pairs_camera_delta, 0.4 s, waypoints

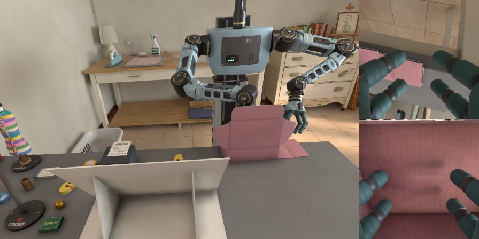R 268 101 896, 6 88 48, 100 -6 -2, 64, tips 18 -40 131, 19 40 131, -19 39 131, -19 -40 131. L 530 50 980, -14 98 -12, 99 15 8, 27, tips 18 22 131, 19 -21 131, -19 -22 131, -19 21 131. Base. Camera 1332, -6 -88 -47

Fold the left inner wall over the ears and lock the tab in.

R: position x=+4 y=+35 z=+16 rotation rx=-0.3 ry=+0.0 rz=-0.1 grip=-1 thumb thumb_x=+0 thumb_y=+0 thumb_z=+0 index index_x=+0 index_y=+0 index_z=+0 middle middle_x=+0 middle_y=+0 middle_z=+0 ring ring_x=+0 ring_y=+0 ring_z=+0 | L: position x=+10 y=+59 z=+42 rotation rx=-15.1 ry=+7.7 rz=-2.9 grip=+1 thumb thumb_x=+0 thumb_y=-1 thumb_z=+0 index index_x=+0 index_y=+0 index_z=+0 middle middle_x=+0 middle_y=+0 middle_z=+0 ring ring_x=+0 ring_y=+0 ring_z=+0 | base forward=+0 left=+0 turn_left=+0.0
